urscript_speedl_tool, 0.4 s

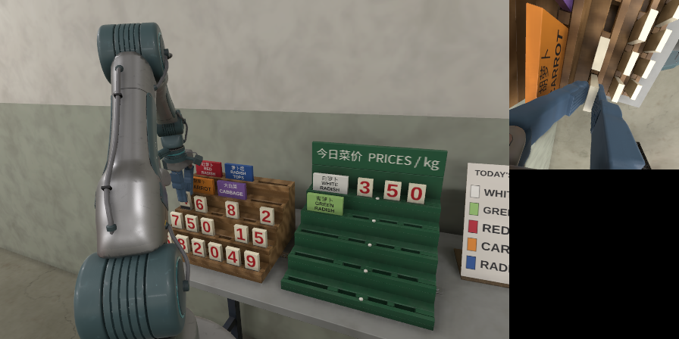R -256 443 965, 3 100 6, -44 6 -90, 11. Base. Camera 593, -2 35 94, 100 6 0

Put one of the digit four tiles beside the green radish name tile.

speedl(in_tool([0.086, -0.009, -0.163, 0.00, 0.00, 0.00]), a=5)
rq_move(255)
set_base([0.000, 0.000, 0.000])
